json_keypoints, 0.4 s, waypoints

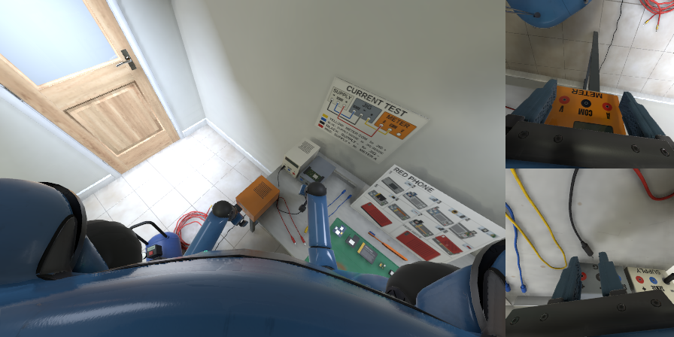R 490 -237 64, 35 -10 -93, 28 96 0, 28. L 329 109 65, 20 -16 -97, 62 78 0, 94. Base. Camera 98 8 906, 52 6 -85, 12 -99 0
{"right": {"points": [448.1, -225.7, 175.6, 483.1, -260.4, 63.6, 496.4, -213.9, 63.8]}, "left": {"points": [305.0, 128.3, 180.4, 364.6, 153.3, 64.4, 293.7, 64.0, 64.7]}, "base": [0.0, 0.0, 0.000]}

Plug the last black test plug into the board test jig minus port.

{"right": {"points": [460.5, -245.2, 165.7, 502.7, -270.7, 53.6, 504.6, -222.3, 53.8]}, "left": {"points": [305.3, 128.3, 180.3, 364.8, 153.4, 64.2, 294.0, 64.0, 64.6]}, "base": [-0.1, 0.0, 0.000]}
